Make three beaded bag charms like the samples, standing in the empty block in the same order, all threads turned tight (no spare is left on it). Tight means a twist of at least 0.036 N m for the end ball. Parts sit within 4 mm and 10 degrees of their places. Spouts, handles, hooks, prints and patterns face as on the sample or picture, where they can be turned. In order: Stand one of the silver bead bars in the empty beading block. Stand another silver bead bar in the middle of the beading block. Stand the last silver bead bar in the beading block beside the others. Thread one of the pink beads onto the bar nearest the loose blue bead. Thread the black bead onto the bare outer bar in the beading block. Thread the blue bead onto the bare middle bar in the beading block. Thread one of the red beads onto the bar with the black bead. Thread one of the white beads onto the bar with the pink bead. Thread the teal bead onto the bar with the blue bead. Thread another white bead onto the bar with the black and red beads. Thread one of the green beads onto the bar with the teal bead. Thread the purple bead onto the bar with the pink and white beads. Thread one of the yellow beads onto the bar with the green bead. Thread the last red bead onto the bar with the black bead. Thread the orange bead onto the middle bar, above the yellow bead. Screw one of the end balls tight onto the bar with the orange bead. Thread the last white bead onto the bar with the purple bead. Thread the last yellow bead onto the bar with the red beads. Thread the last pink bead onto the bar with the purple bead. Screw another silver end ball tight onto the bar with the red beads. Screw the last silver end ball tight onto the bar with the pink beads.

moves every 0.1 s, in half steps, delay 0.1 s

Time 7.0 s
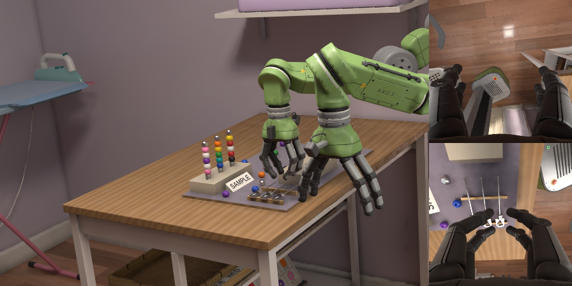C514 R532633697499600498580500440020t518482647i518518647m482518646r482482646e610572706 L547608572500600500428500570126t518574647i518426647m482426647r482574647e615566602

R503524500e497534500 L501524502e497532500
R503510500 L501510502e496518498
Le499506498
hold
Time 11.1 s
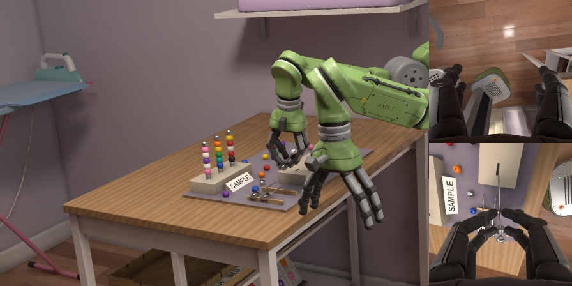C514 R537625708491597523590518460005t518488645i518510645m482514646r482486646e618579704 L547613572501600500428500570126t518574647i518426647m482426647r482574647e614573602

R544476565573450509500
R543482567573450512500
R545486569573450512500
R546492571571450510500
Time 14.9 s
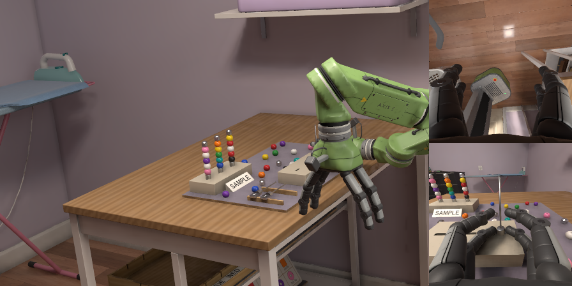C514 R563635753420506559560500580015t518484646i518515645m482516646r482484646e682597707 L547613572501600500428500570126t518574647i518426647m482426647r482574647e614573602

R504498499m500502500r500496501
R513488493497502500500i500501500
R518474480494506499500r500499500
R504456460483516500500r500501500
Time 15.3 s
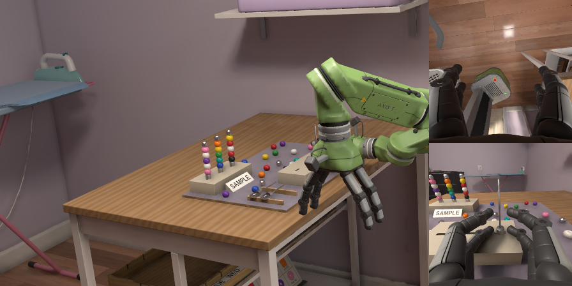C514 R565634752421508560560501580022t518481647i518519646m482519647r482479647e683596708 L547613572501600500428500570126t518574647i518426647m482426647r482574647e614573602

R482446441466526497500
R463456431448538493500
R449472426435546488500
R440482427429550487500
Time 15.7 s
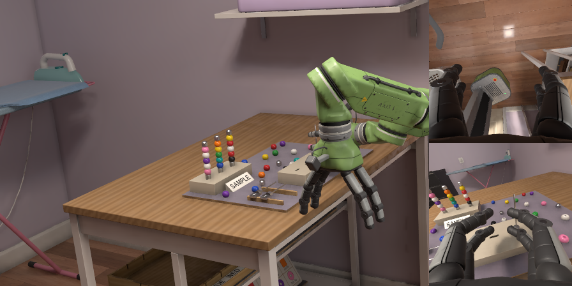C514 R561625741435528571576519562022t518481647i518519646m482520647r482480647e678594714 L547613572500600500428500570126t518574647i518426647m482426647r482574647e614573602

R440486430427552488500
R438490434427554488500
R438492438427552488500
R439496443427552488500
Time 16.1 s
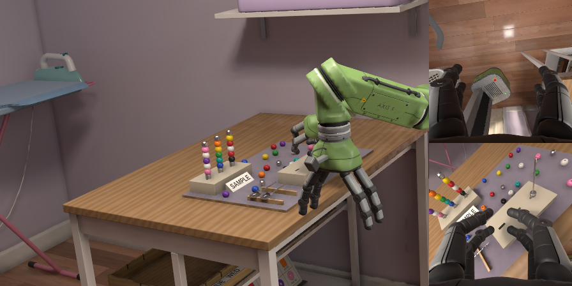C514 R548625726466568565593532516022t518481647i518519646m482520647r482480647e648591707 L547613572500600500428500570126t518574647i518426647m482426647r482574647e614573602

R440502444429552490500
R439508445429552490500
R438516448429550490500
R438530448435546492500
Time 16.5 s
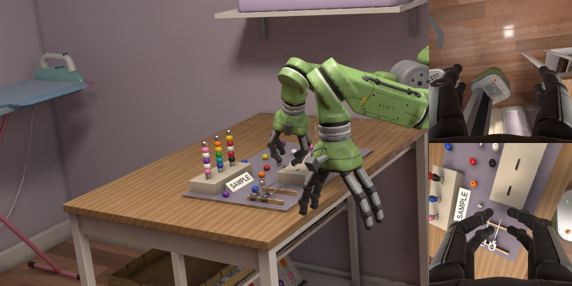C514 R536627713491595530592520466022t518481647i518519646m482520647r482480647e620581704 L547613572500600500428500570126t518574647i518426647m482426647r482574647e614573602

R441544449445540492500
R459550463465526496500
R479546481483512500500
R495532493494504502500
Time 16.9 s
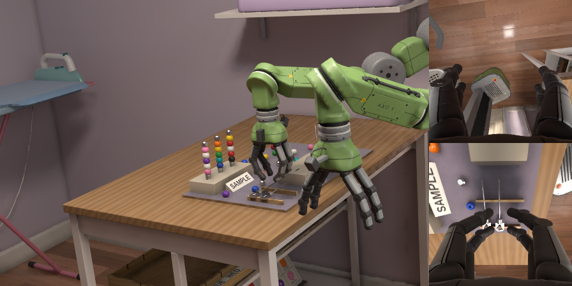C514 R525636703500600499581500441022t518481647i518519646m482520647r482480647e603575707 L547613572501600500428500570126t518574647i518426647m482426647r482574647e614573602

hold
R504502502500500503500
R502500503
R502502503
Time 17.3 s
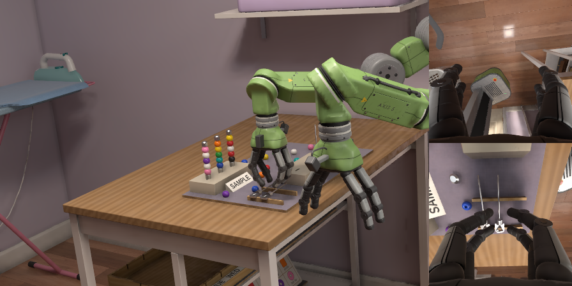C514 R524638702499600498580500440022t518481647i518519646m482520647r482480647e602575707 L547613572500600500428500570126t518574647i518426647m482426647r482574647e614573602

R501514502
R502528503t500504500i500498500m500497500r500504500
R502534503500500503500t500505500i500495500m500495500r500505500
R501532502500500503500
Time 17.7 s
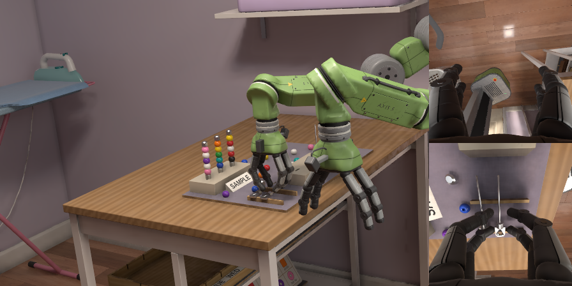C514 R524642703499600498580500440019t518483647i518518646m482519647r482482647e602576708 L547613572501600500428500570126t518574647i518426647m482426647r482574647e614573602

R503520500t500503499i500496499m500496499r500505498
Rt500501500i500498500m500498500r500501500
hold
Rt500502500i500499500m500501500r500499500
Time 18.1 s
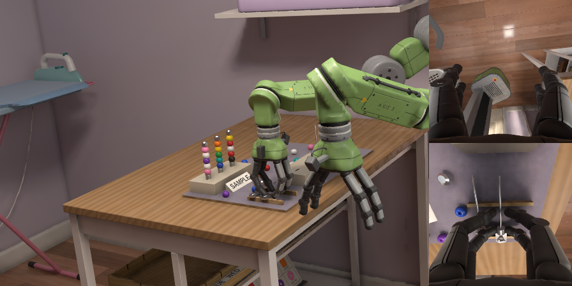C514 R524646702498600498580501440012t518486647i518514646m482515647r482485647e603577708 L547613572500600500428500570126t518574647i518426647m482426647r482574647e614573602

Rt500501500m500498500r500502500
Rt500504498i500494498m500493498r500507498
Rt500507497i500490496m500488496r500511496
Rt500507497i500490496m500488495r500511495
hold
Ri500495498
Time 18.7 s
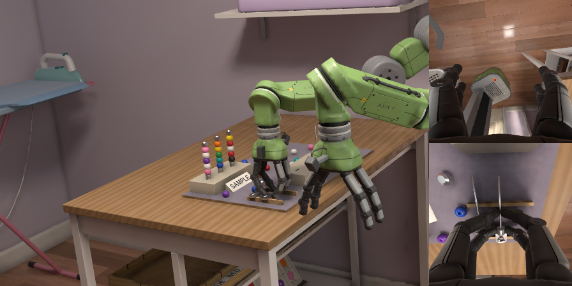C514 R524646702498600498580501440000t518492645i518508644m482514646r482487646e603577708 L547613572500600500428500570126t518574647i518426647m482426647r482574647e614573602

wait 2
R501494502t500502500i500497499m500491497r500509497
R501488502t500501499i500498499m500492497r500508497
R501478502t500501500i500499500
R503472500m500493498r500507498
R503470500t500501500i500499500
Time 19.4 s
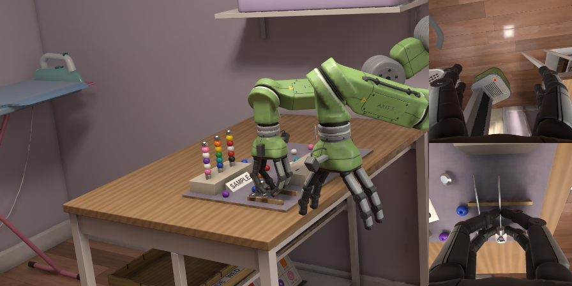C514 R524644703498600498580500440001t518491645i518508644m482514646r482486646e603577708 L547613572501600500428500570126t518574647i518426647m482426647r482574647e614573602

R503470500m500494498
R501476502t500500499
R501482502
hold
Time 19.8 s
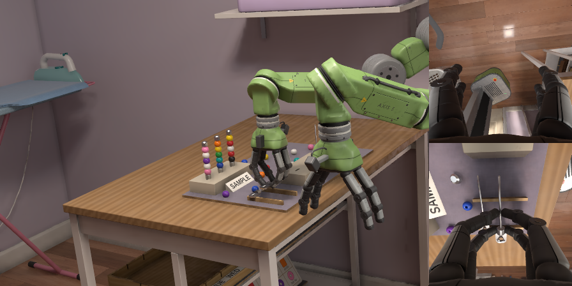C514 R524639702498600498580501440001t518491645i518509645m482514647r482486646e603576708 L547613572500600500428500570126t518574647i518426647m482426647r482574647e614573602

Ri500499499
R503498500r500506498
hold
hold
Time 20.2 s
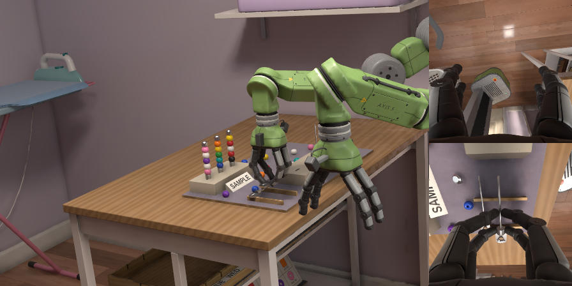C514 R524637703498600498580500440001t518491644i518508644m482514647r482486646e603576708 L547613572501600500428500570126t518574647i518426647m482426647r482574647e614573602

hold
R507476507506496501500
R513454515514490502500
R526446526533474506500
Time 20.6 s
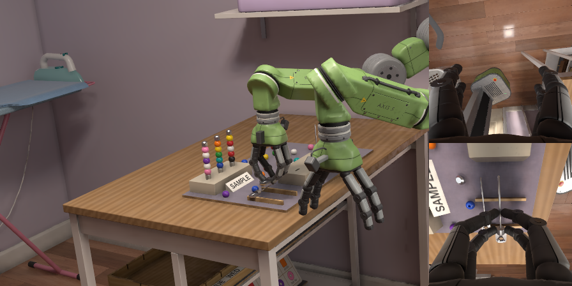C514 R525634703497600501581502442001t518491644i518509644m482514647r482486646e603575707 L547613572501600500428500570126t518574647i518426647m482426647r482574647e614573602

R538448539556460509500
R544458545570452509500
R544468545576448510500
R545480546577446511500
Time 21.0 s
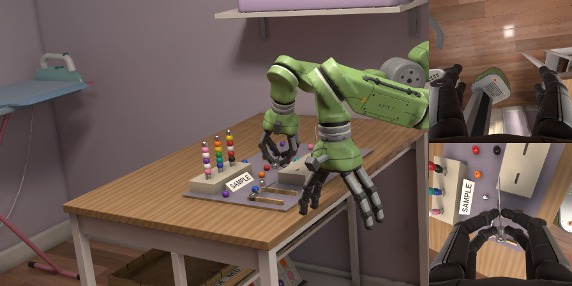C514 R531625711488594532592522467001t518491644i518509644m482514647r482486646e614579703 L547613572501600500428500570126t518574647i518426647m482426647r482574647e614573602

R545486549577446511500
R547490552577446511500i500500501r500507497
R547494555577446511500
R547498555578446513500
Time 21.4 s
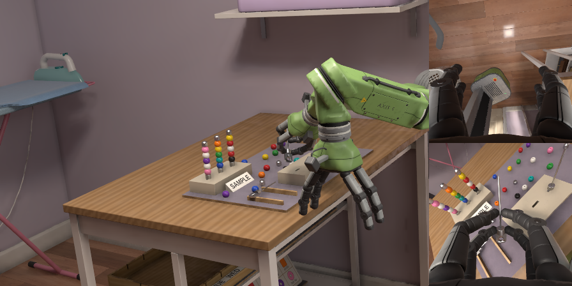C514 R539621722462565566592534520002t518491644i518509644m482514647r482486646e636589703 L547613572501600500428500570126t518574647i518426647m482426647r482574647e614573602

R548502557578446513500i500499499r500506498
R552508562575448512500
R554516565570450511500
R547528552549464507500
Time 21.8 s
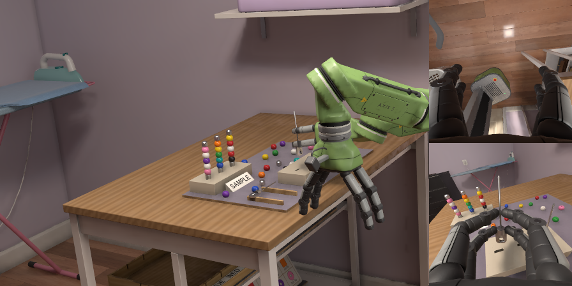C514 R549620736429517568570512570002t518491644i518509644m482514647r482486646e664596712 L547613572501600500428500570126t518574647i518426647m482426647r482574647e614573602

R534536534527480503500
R517524517511492502500t500500501
hold
R503502500
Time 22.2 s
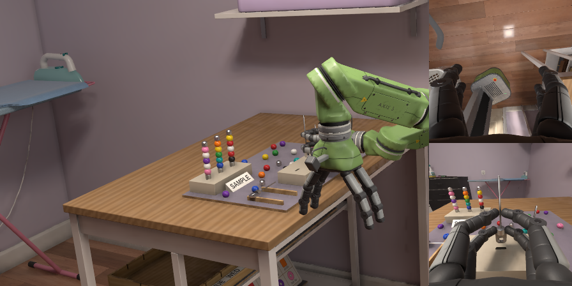C514 R554625742420504560560500580002t518491645i518509644m482514647r482486646e677596712 L547613572501600500428500570126t518574647i518426647m482426647r482574647e614573602

hold
R503502500
R502508499500498503500
R502518499
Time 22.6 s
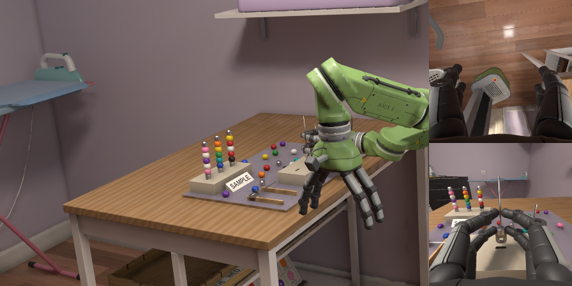C514 R554625742420504560560501580002t518491645i518509644m482514647r482486646e677596712 L547613572500600500428500570126t518574647i518426647m482426647r482574647e614573602

R502520499
R502518499
R503520500
R503522500
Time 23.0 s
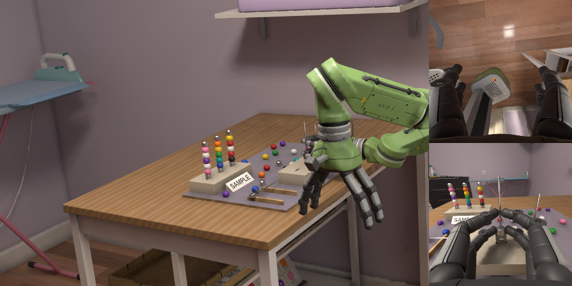C514 R554630741419503559559501581002t518491645i518509644m482514647r482486646e676597712 L547613572501600500428500570126t518574647i518426647m482426647r482574647e614573602

R503526500
R503528500
R501516502
hold
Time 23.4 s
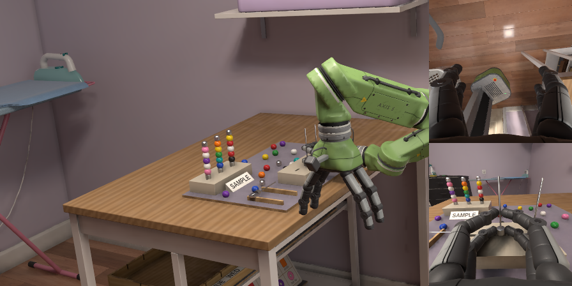C514 R554635741419503559559501581002t518491645i518509644m482514647r482486646e674598712 L547613572500600500428500570126t518574647i518426647m482426647r482574647e614573602

hold
Rt500499500i500501501m500496499r500504499
hold
Rt500499500i500502501
Rt500496501i500505501m500500499r500500499
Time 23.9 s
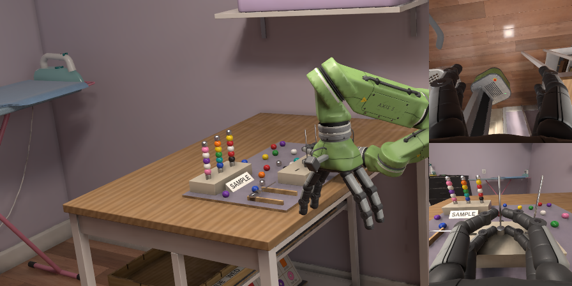C514 R554635741419503559559501581003t518490645i518510645m482514647r482486647e673598712 L547613572500600500428500570126t518574647i518426647m482426647r482574647e614573602

Rt500492501i500508501m500504500r500496500
Rt500492501i500509501m500505500r500495500
Ri500506501m500505500r500495500
Rr500497500
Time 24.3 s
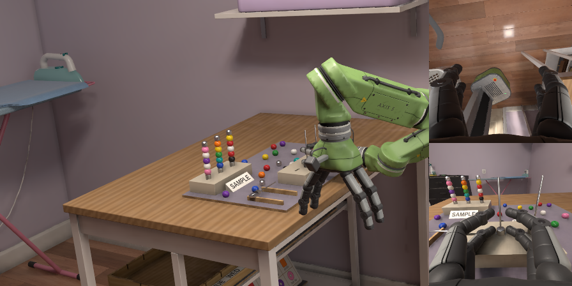C514 R554635741419503559559501581019t518482647i518518646m482518647r482482647e673598712 L547613572501600500428500570126t518574647i518426647m482426647r482574647e614573602

Rt500499500m500501500r500499500
hold
R510494493497500500500
R523486484494502499500
R527476473489508498500
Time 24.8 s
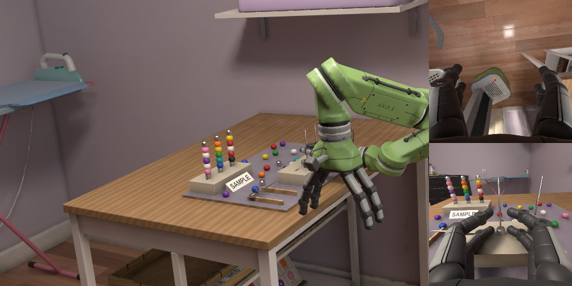C514 R555635741419504559559502581022t518481647i518519647m482520647r482480646e674598712 L547613572501600500428500570126t518574647i518426647m482426647r482574647e614573602

R515470462479516498500
R490470455462528495500
R462474451447540491500
R444478449435548488500
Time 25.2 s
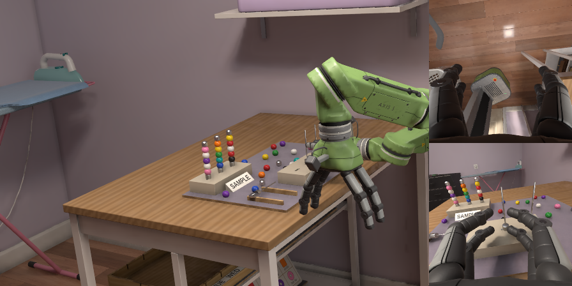C514 R558630734427515566568513572022t518481647i518519647m482520647r482480646e673597715 L547613572500600500428500570126t518574647i518426647m482426647r482574647e614573602

R439484453429550487500
R439484455426550486500
R438486461426550486500
R437488464427550488500
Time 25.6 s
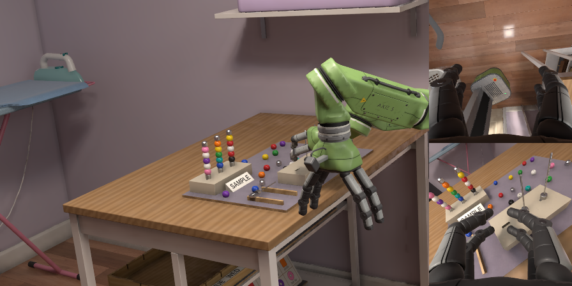C514 R546628724454554570589532533022t518481647i518519647m482520647r482480646e647594706 L547613572501600500428500570126t518574647i518426647m482426647r482574647e614573602

R437494467427552488500
R436498469427552488500
R437502471427550488500
R437514471430548489500
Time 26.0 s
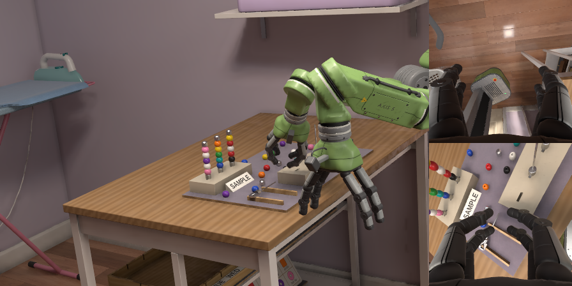C514 R533628716483588544594528481022t518481647i518519647m482520647r482480646e619583703 L547613572500600500428500570126t518574647i518426647m482426647r482574647e614573602

R433526472433544489500
R443538475448536493500
R464542484469522498500
R487538492486510500500
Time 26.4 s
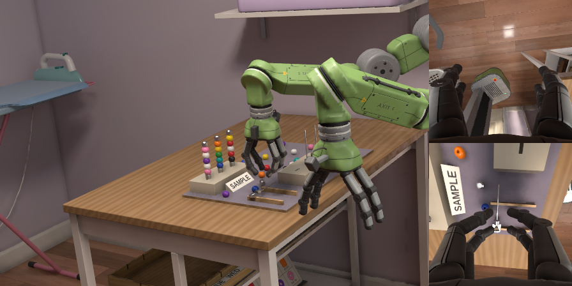C514 R519633708499600504583503444022t518481647i518519647m482520647r482480646e598571708 L547613572500600500428500570126t518574647i518426647m482426647r482574647e614573602

hold
hold
hold
hold
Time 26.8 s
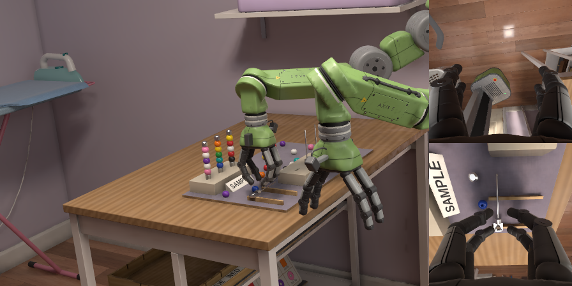C514 R517638707499600497580499441022t518481647i518519647m482520647r482480646e596570710 L547613572500600500428500570126t518574647i518426647m482426647r482574647e615573602

R501502502
R501504502
R501514504
R499526508503502500500t500503500i500497500m500497500r500502500
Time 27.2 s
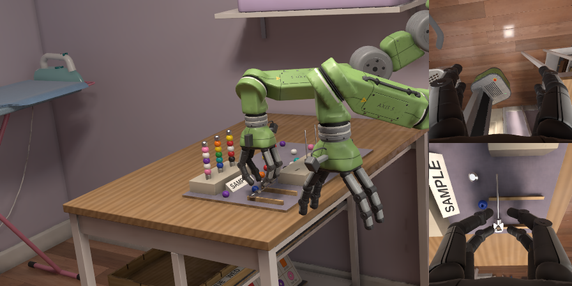C514 R517638707499600497581500441022t518481647i518519647m482520647r482480646e596570710 L547613572501600500428500570126t518574647i518426647m482426647r482574647e614573602

R499534506t500505500i500495500m500495500r500505500
R501534502
R503520500t500502499i500496499m500497499r500503499
R503506500t500506498i500491497m500492497r500508497
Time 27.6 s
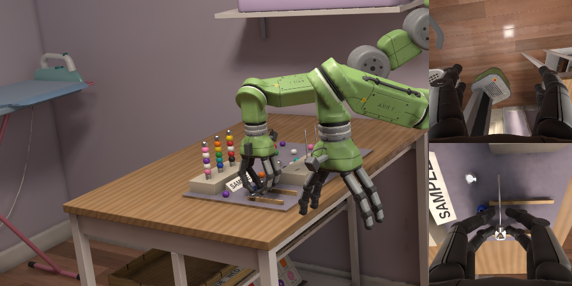C514 R517645708499600499580500440014t518485647i518516647m482516647r482484647e594570710 L547613572500600500428500570126t518574647i518426647m482426647r482574647e614573602

Rt500501500i500499500m500499500r500501500
Rt500501501i500499501m500501501r500498501
Rt500498501i500501501m500499500r500501500
Rt500503499i500495498m500494498r500506498
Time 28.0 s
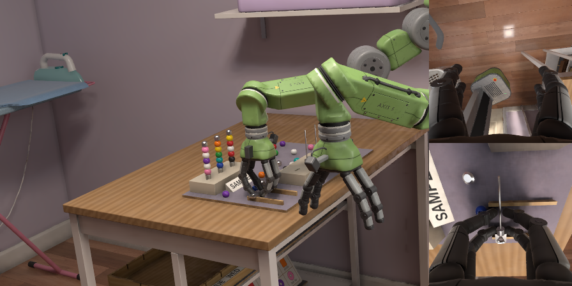C514 R517646708498600499580500440009t518487646i518512646m482515647r482484646e594570710 L547613572500600500428500570126t518574647i518426647m482426647r482574647e614573602

Rt500508496i500489495m500487495r500513495
Rt500508497
Rt500505498r500511496
Rt500503499r500511496
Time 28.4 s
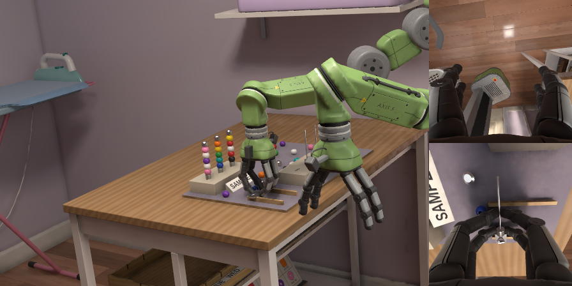C514 R517646708498600499580500440000t518492644i518506644m482513646r482486646e594570710 L547613572501600500428500570126t518574647i518426647m482426647r482574647e614573602

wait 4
R504498502
hold
Ri500495498
hold
hold
R503492500t500502500i500496499m500491497r500510497
R503486500t500501500i500497499m500492497r500509497
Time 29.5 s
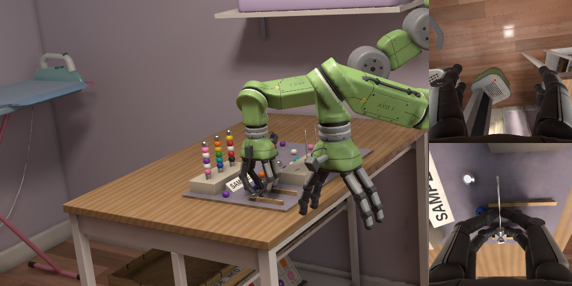C514 R517646708498600499580500440000t518492645i518506644m482513646r482486646e594570710 L547613572501600500428500570126t518574647i518426647m482426647r482574647e614573602

R503478500i500498499r500508497
R504474502t500501499i500498499m500493497
R503470500m500493498r500507498
R503470500i500498500
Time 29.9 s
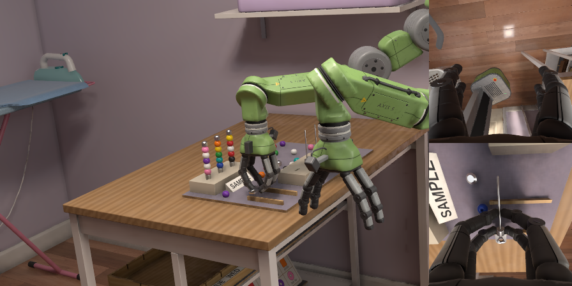C514 R517642708498600499580501440000t518491645i518507644m482513646r482486646e595570710 L547613572501600500428500570126t518574647i518426647m482426647r482574647e614573602

R503476500t500501500
R504484502
R503490500t500501500i500498499
hold
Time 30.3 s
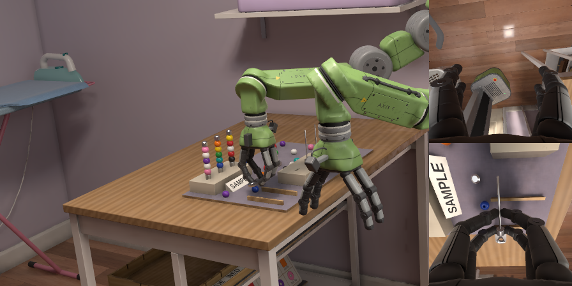C514 R517638708498600499580501440000t518491645i518507645m482513646r482486646e595570710 L547613572501600500428500570126t518574647i518426647m482426647r482574647e614573602

Rm500494497
Ri500499499
R504494502500498500500
R505478504506494501500m500494498
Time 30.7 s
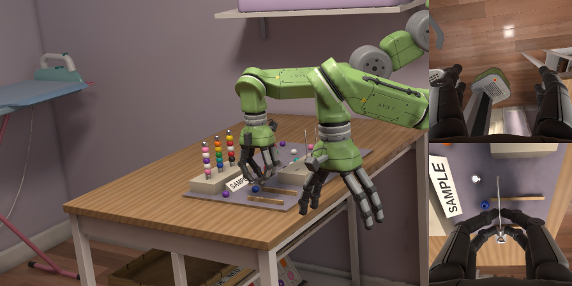C514 R517637708498600499580500440000t518491645i518507645m482513646r482486646e595570710 L547613572501600500428500570126t518574647i518426647m482426647r482574647e614573602

R510458507517488503500t500500499
R521450509536474506500
R532452514557458508500
R537460518569450510500i500499500
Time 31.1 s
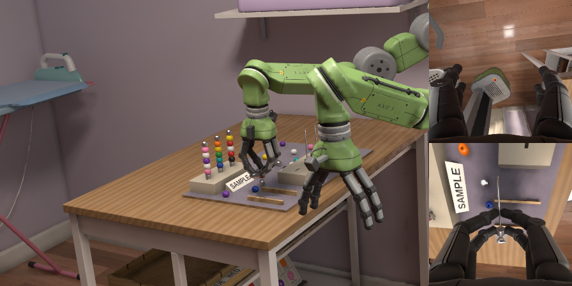C514 R519630709496599511586510449001t518491645i518507644m482514646r482486646e599571707 L547613572501600500428500570126t518574647i518426647m482426647r482574647e614573602

R540468521573448512500t500501500r500506497
R542476524574448511500
R544482527576448510500i500498499r500506498
R545488529574448511500
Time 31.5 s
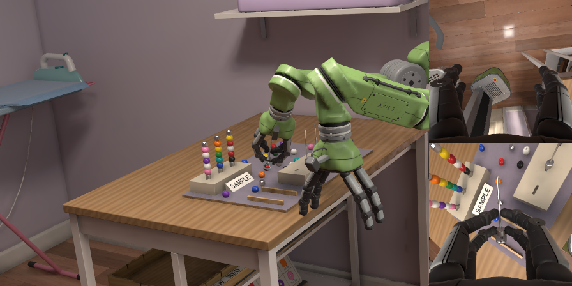C514 R526623714476581553595532494001t518491645i518508645m482514646r482486646e616581700 L547613572501600501428500570126t518574647i518426647m482426647r482574647e614573602

R545492529574446511500
R545496532575446512500i500499500
R547500535575448512500
R552508539574448514500
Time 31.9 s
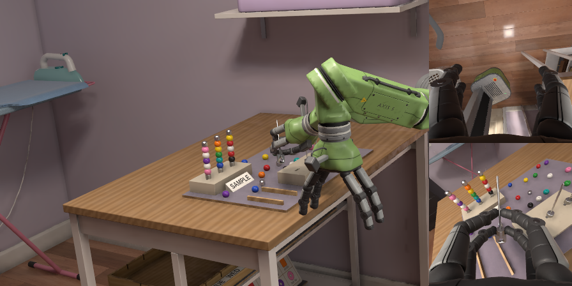C514 R534620721447544572585528546000t518491645i518507644m482514646r482486646e640592703 L547613572501600500428500570126t518574647i518426647m482426647r482574647e614573602

R552514539568450513500
R544528530550464508500
R532534521530478503500i500498499
R518526512514490502500
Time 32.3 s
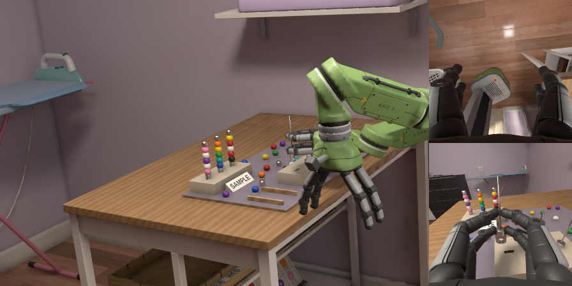C514 R543621728422508562563504578001t518491645i518507645m482514646r482486646e663598711 L547613572500600500428500570126t518574647i518426647m482426647r482574647e614573602

hold
hold
Ri500499500
R504500502
